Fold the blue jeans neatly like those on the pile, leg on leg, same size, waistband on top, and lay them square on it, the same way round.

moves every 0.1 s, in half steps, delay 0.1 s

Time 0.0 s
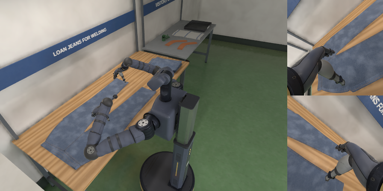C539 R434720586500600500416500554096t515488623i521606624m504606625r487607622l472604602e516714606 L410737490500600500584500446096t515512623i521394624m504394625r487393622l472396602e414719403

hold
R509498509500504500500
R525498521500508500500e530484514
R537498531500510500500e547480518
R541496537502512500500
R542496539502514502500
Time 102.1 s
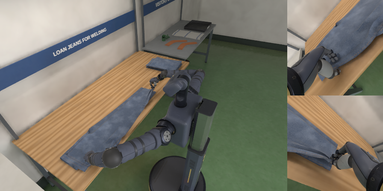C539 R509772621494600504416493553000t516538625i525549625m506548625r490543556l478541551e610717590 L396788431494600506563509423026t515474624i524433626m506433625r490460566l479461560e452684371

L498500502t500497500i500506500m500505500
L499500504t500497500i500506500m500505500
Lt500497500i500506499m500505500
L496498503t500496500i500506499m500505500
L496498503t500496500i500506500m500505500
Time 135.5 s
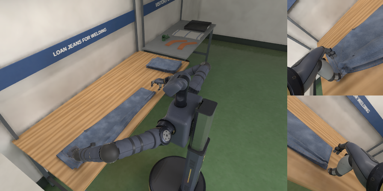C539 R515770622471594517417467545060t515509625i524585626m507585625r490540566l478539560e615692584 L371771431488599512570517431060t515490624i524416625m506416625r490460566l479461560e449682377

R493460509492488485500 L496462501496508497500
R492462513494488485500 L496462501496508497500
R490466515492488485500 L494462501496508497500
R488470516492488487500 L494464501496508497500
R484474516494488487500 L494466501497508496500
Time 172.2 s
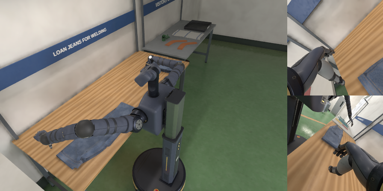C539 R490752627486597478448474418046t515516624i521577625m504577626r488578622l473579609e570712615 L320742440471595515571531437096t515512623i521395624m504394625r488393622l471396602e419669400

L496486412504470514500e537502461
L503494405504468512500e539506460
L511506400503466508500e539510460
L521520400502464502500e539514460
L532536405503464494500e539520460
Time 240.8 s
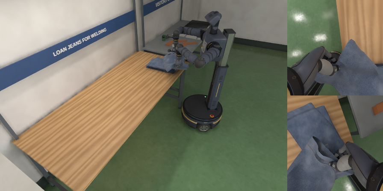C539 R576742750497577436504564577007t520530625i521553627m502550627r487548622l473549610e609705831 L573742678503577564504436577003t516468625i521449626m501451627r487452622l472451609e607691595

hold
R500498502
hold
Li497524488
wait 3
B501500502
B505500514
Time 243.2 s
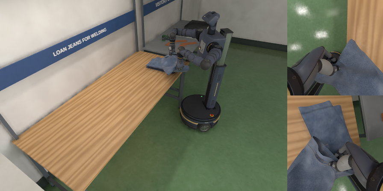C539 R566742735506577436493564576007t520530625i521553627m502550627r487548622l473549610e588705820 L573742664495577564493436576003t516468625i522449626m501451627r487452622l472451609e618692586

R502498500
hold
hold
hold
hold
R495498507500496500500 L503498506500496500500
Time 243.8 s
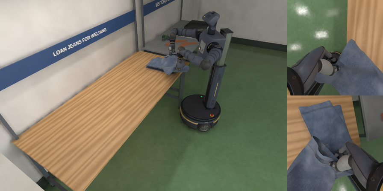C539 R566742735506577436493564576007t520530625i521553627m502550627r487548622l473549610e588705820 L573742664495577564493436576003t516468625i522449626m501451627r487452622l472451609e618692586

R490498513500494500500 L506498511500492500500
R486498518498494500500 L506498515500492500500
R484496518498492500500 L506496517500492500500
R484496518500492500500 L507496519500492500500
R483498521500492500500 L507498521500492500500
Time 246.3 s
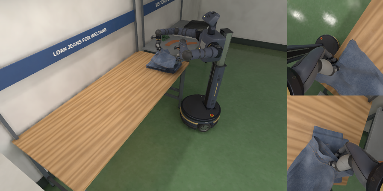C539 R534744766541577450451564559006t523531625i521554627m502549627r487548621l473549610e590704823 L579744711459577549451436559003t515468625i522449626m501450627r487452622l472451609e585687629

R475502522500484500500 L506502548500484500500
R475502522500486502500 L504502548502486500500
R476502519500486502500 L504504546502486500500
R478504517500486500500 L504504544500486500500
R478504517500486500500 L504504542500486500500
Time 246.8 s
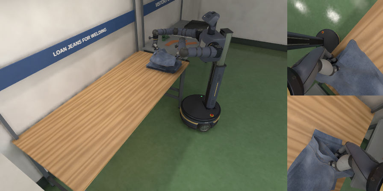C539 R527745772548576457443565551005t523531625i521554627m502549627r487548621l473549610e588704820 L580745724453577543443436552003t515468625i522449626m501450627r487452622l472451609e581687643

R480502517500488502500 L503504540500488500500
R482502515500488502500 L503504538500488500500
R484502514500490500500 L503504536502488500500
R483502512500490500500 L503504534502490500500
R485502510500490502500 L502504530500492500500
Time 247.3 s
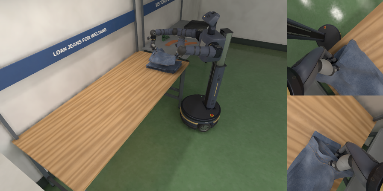C539 R522747776553576462438565544005t524531625i521554627m502549627r487548621l473549610e585704817 L580747734448577537437436545003t515468625i522449626m501450627r487452622l472451609e580688655

R487502510500492502500 L502502528500492502500
R489502510500492500500 L501502526500492502500
R491502507500494500500 L503502522500492500500
R493500505500494500500 L502502518
R494500503 L501500510502498500500
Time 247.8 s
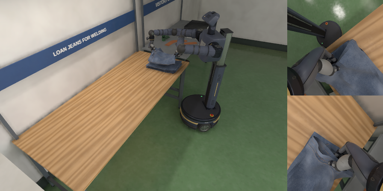C539 R519748779555576466435565540005t524531625i521554627m502549627r487548621l473549610e584704814 L580748741445577533435436540003t515468625i522449626m501450627r487452622l472451609e580689663

R498498500
hold
L504498497500500500500
hold
hold
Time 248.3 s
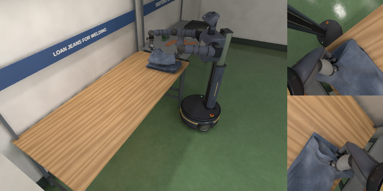C539 R519748779555576467435565539005t524531625i521554627m502549627r487548621l473549610e583704814 L580748742445577533434436539003t515468625i522449626m501450627r487452622l472451609e580689663

hold
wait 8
R497500496 L499500494
R495502493 L497504490
R492506489e495496491 L494506489
R492508489 L494508489
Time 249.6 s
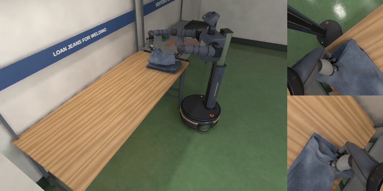C539 R518749778555576467435565539005t524531625i521554627m502549627r487548621l473549610e583704813 L579749741445577533434436540003t515468625i522449626m501450627r487452622l472451609e580689661

R493508491 L495508491
R495510493 L495510491e499514492
R495510495 L497510492e499524490
R495512495e497502494 L499512494e497528494
R497512496 L499514496e498524498
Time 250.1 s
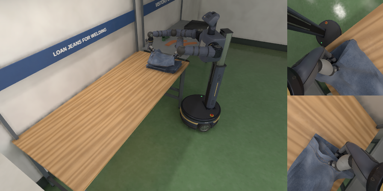C539 R516753776556576467435565539005t524531625i521554627m502549627r487548621l473549610e581705810 L577753739445577533434436540003t515468625i522449626m501450627r487452622l472451609e580694659

R500514498 L502514498
R502518502 L504518499
R500518502 L504518499e501522504
R500518502 L504518499e501530504
R500518502e502510500 L504518499e500534500
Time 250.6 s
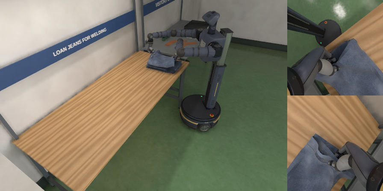C539 R516758776555576467434565539005t524531625i521554627m502549627r487548621l473549610e581707810 L578758739445577533434436540003t515468625i522449626m501450627r487452622l472451609e579700659

R501514504 L504516501
R503516504 L506518503
R503520506 L508520503e503522504
R501518510 L506518503e503526504
R501518510 L509518505e503526506
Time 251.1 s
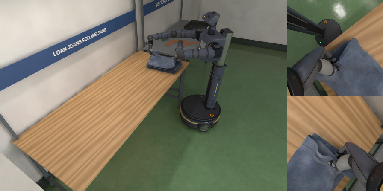C539 R516762777555576467434565539005t524531625i521554627m502549627r487547621l473549610e582709811 L579763740445577533434436539003t515468625i522449626m501450627r487452622l472451609e580706660

R501518508 L509516505e505530505
R501514506 L509514505
R503516506 L506516503
R503516506 L506516503
R501514508 L506514503e504524503
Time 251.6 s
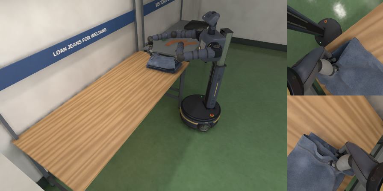C539 R516767779555576467435565539005t524531625i521554627m502548627r487547621l473549610e582710811 L580767741445576533434436539003t515468625i522449626m501450627r487452622l472451609e581711661

R501514506 L506514503e506532503
R501514504 L506512501e506530501
R501512504 L506512501
R501512504 L506512499
hold
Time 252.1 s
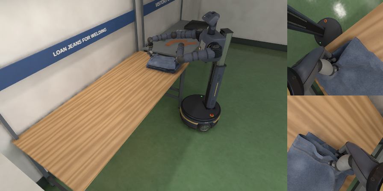C539 R516770781555576467435565539005t524531625i521554627m502548627r487547621l473549610e582712811 L582771741445576533435435539003t515468625i522449626m501451627r487453621l472451609e582717661

hold
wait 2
R500504500 L502504500
L504504497
R500504500 L507504495
R500504502 L507504495
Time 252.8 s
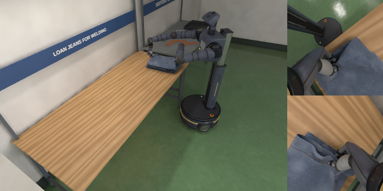C539 R515771781556576467435565539005t524531625i521554627m502548627r487547621l473549610e582712810 L582771741444576534435435539003t515468625i522449626m501451627r487453621l472451609e582717661

R498506502 L509506495
R498506502502500502500 L509506495
L509504495
R498504502 L509504495
L509504495
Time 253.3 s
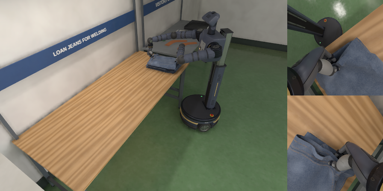C539 R515772781555576467434564539005t524531625i521554627m502548626r487547621l473549610e582712810 L583772740444576534435435539003t515469625i522449626m502451627r487453621l472451609e582718661

hold
hold
Rt496540482m503490493r500500501l499500500 Lt505459481i497522489
Rt494525491i499489496m501502498r499512503l497509502 Lt502474491i499507497m502500498r499488503l497490503
Rt491492501i501522502m501528502r498533504l495529502 Lt500508501i500475503m500474502r497469504l498475503
Rt491469500i500536501m501541501r499544500l499542498 Lt500532499i500461501m501456499r500457501l499458498
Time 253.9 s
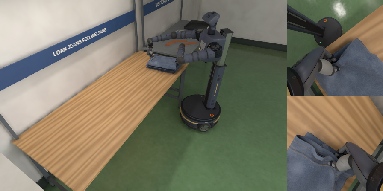C539 R515772781555576467434564539013t522529626i521558628m502557627r486561625l469561612e582712810 L584772740444576534435435539011t515469626i522444627m502443628r486441624l470440612e582718660

Rt492465498i500539497m502537499r501534497l502535495 Lt500537498i499458498r501461498l502468496
Rt496469496i499533495m501524498r500523497 Lt500530497i500469497m501475498r503470496l502481495
Rt499489498i499529494m502519498r502515497l503508497 Lt500510498i499473495m502480497r502487497l502490496
Rt500499500i499526494m501520497r502514497 Lt500501500i499471495m502488498r500498499
R495518507t501503501i500527494m501520497r502506499 Lt500498501i499468494m501497500
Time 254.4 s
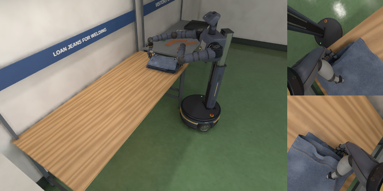C539 R515770780554577467433563539079t514494624i520587625m505590624r488599621l472596607e582712810 L585771740444576534435435539080t515505624i521419626m504401624r488401621l472403606e582718661

Ri500527494m501520498r500499501 Li500467493m500502501
Ri501509498m500509499r499496501 Lt500499500i500464492
Rt500501500i501490504m499493502 Li500463491
Ri500486505m499489503 Li500463491
Ri500489503 Li501461490
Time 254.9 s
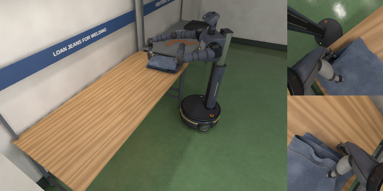C539 R515772781555577467434564539090t515497624i521602624m504601625r487598621l473596607e582713810 L584770740445576533435435540079t515503624i520415625m504403625r487402621l472402606e582717661

Rm500496501 Li501459488
Rm500496500 Li501458487
Ri500498501 L503520496
hold
Rm500496500
R498500500 L505522493
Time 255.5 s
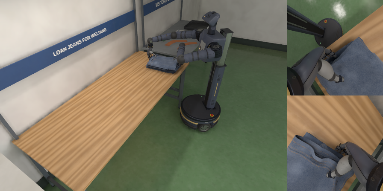C539 R515772781555577467434564539087t515497624i521598625m504598625r487598621l473596607e582713810 L584770740445576533435435540080t515503624i520414627m504403625r487402621l472402606e582717661

Ri500497500 Li501458485
hold
L505520493i502458485
R498498500 L507520493
R496498501m499497500 L509520493
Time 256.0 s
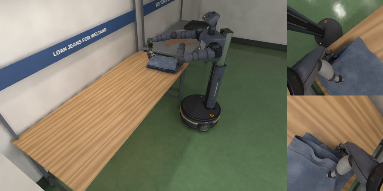C539 R515772782555577467434564539085t515497624i521596625m504597625r487598621l473596607e582713809 L585771739445577533434436540092t515503624i521391623m504403625r487402621l472402606e582717661

R494496501 L503510496i500494497
R494496503i500501500 L505498495i499517507
R495498505m500501500 L507496495i499520508
R495500505m501502500 L505496495i500512503
R492498503 L505498495i500503500
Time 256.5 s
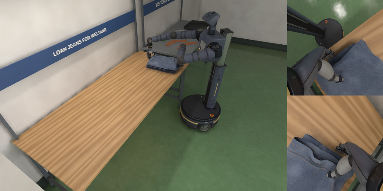C539 R513772783555577467434564539084t515497624i521596625m504595625r487598621l473596607e581712808 L587772738445576533434436539086t515503624i521402627m504403625r487402621l472402606e582718660

R492498503 L505498495
R494498503m500501500 L506498497i500497498
R496498503 L506498497i500496498
R496498503 L506498497i500496498
R495496505 L506496497i500496498
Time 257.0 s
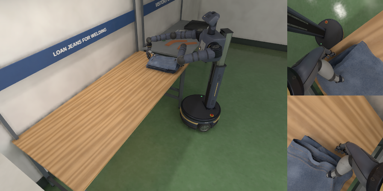C539 R511771783555577467434564539085t515497624i521596625m504597625r487598621l473596607e580712806 L588771737445576533434436539085t515504624i521405627m504403625r487402621l472402606e582718659

R493494505 L507496495i501496498
R492494503 L509494495i501496498
R492494503 L509494495i500496498
R493494505 L509494495i500496498
R491494507 L509494495i500495498
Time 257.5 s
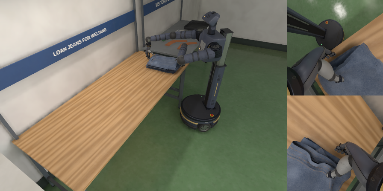C539 R509769785555577467434564539085t515497624i521596625m504597625r487598621l473596607e578710804 L590770736445576533434436539085t515504624i521405627m504403625r487402621l472402606e582718658

R491492505 L509492495i500495498
R490492503 L509492495
R493494505 L509494495i500496498
R495494505 L507494495i501496498
R494496503 L505496495i501496498
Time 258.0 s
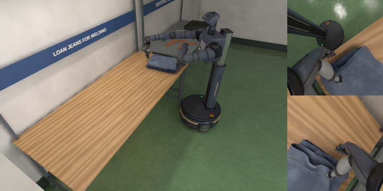C539 R507768786555577467434564539085t515497624i521596625m504597625r487598621l473596607e577709801 L593768735445576533434436539085t515504624i521405627m504403625r487402621l472402606e582717658

R496498503 L504498497i500496498
Li500496498
Li500496498
Li500496498
R500498500 L500498500i500496498
R500486500 L500486500i500495498
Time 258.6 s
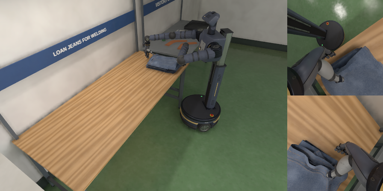C539 R507767786555577467434564539085t515497624i521596625m504597625r487598621l473596607e576709800 L593767734445577533434436539085t515504624i521405627m504403625r487402621l472402606e582717658

R500472498 L500474500
R500462500 L502466500
R500458500 L500462500
R502456500 L500458500e492460501
R502454500 L500456500i501496498e490440501
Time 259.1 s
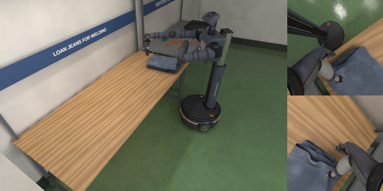C539 R506758786555577467434564540085t515497624i521596625m504597625r487598621l473596607e576705801 L593758734445577533434436539085t515503624i521405627m504403625r487402621l472402606e581711658

R502452500 L500452500i501496498e492434501
R504452499 L500452498i500496498e496436503
R508452499 L497452496i500496498
R512454500 L495454495i500496498e501430494
R516454500 L493454493i500496498e505418489
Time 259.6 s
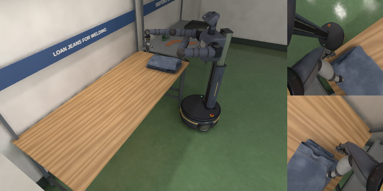C539 R508745786555577467434564540085t515497624i521596625m504597625r487598621l473596607e577699804 L593745734445577533434436539085t515503624i521405627m504403625r487402621l472402606e579693657

R522456499e513480524 L491454491i500496498e506432487
R524458501 L491458491i500496498e506454487
R524462501 L491462491i500496498e504472487
R522468501 L491466491i501496498
R518472500 L491472491i501495498
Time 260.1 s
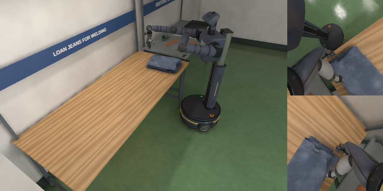C539 R514734787555577467434564540085t515497624i521596625m504597625r487598621l473596607e581695811 L590735732445577533434436539084t515503624i521405627m504403625r487402621l472402606e581682654

R512484498 L493484495
L498494498i500495498
Li500496498
Li500496498
R500500500 Li500496498
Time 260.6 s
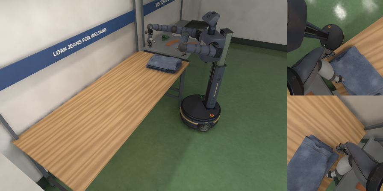C539 R515732787555577467434564539085t515497624i521596625m504597625r487598621l473596607e582695812 L589732731445577533434436539085t515503624i521405627m504403625r487402621l472402606e581681653

Li500496498
R510498503500502500500 L499500490500502500500i500496498
R527494506500506500500 L495496476500508500500i500496498
R542492511500510500500 L491494465498512498500i500496498
R550490513502512502500 L490492459498514498500i500496498
R554488515502512502500 L488492455498516498500i500495498
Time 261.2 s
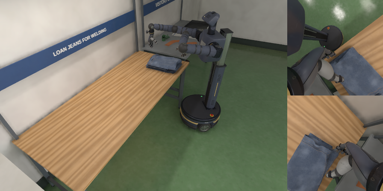C539 R522731788553577465436564543085t515497624i521596625m504597625r487598621l473596607e588696821 L588732726448577536437436544084t515503624i521405627m504403625r487402621l472402606e582681646

R556488515500512500500 L485490452498516498500
R558488514500512500500 L485490450498518498500i501495498
R563488516502514500500e549498548 L485490448498518500500i501496498
R567486517502514500500e554496545 L485490446498518500500i501496498
R569486519502514502500e556494541 L484490444498520498500i500496498
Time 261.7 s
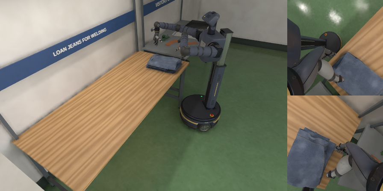C539 R537728792547579460441562552085t515497624i521596625m504597625r487598621l473596607e601696834 L584729713455578543444438555085t515503624i521405627m504403625r487402621l472402606e585682630

R569486517500516502500e558496541 L484490444498520498500i500496498
R569486517500516500500 L484490442498520498500i500496498
R569486519502516500500 L482488442498520498500i500496498
R569488519502514500500 L482490442498520498500i500496498
R569486517502514502500 L484490444498520498500i500496498
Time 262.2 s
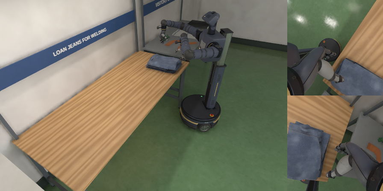C539 R556725797539580455448560561085t515497624i521596625m504597625r487598621l473596607e618696843 L580726697465580550455439566085t515503624i521405627m504403625r487402621l472402606e592685614

R567486517500514500500 L485490446496520499500i500496498e530498454
R563486518500514500500 L485490448496520499500i500495498e534484455
R561488516502514500500 L485490450498518500500i500495498e537480459
R558490514502514500500 L486490453498516500500
R554490513502512502500 L486492455498516498500
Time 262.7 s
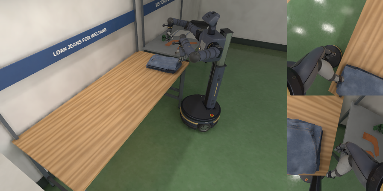C539 R573722801532581451456558569085t515497624i521596625m504597625r487598621l473596607e634695849 L576724683475581553467441574085t515503624i521405627m504403625r487402621l472402606e601683602

R550490513500510502500 L486492459498514498500i501496498
R546490512500510500500 L489494463498512498500i501496498
R534492510 L492496473498510500500i500496498e520492481
R515496504500502500500 L496498486i500496498
L499498496500500500500i500496498
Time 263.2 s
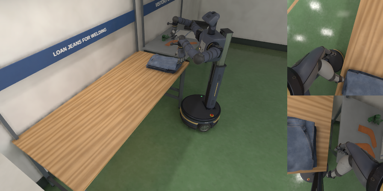C539 R584719804527582449462557572085t515497624i521596625m504597625r487598621l473596607e645694850 L574722674483582555476443578085t515503624i521405627m504403625r487402621l472402606e606682597

Li500496498
L498500500i500496498
Li500496498
Li501495498
Li501495498
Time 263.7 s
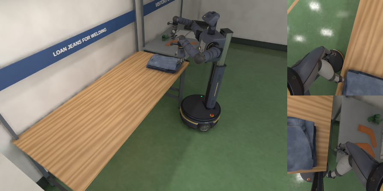C539 R584719804527582449462557572085t515497624i521596625m504597625r487598621l473596607e645694850 L574722674483582555475443578084t515503624i521405627m504403625r487402621l472402606e606682597

hold
Li500496498
Li500496498
Li500496498
Li500496498
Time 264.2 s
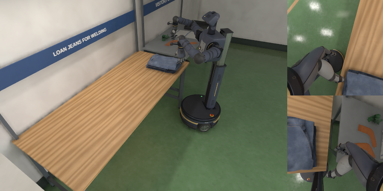C539 R584719804527582449462558572085t515497624i521596625m504597625r487598621l473596607e645694850 L574722674483582555475443578085t515503624i521405627m504403625r487402621l472402606e606682597

Li500496498
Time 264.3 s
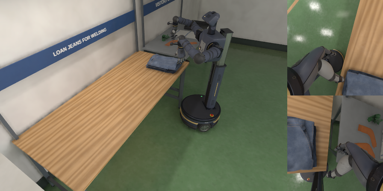C539 R584719804527582449462557572085t515497624i521596625m504597625r487598621l473596607e645694850 L574722674483582555475443578085t515503624i521405627m504403625r487402621l472402606e606682597

Li500496498
Li500496498
Li500496498
Li500495498
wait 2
Li501496498
Li501496498
Li500496498
Li500496498
Li500496498
Li500496498
Li500496498
Li500496498
Li501496498
Li501495498
Li500495498
hold
Li500496498
Li500496498
Li500496498
done
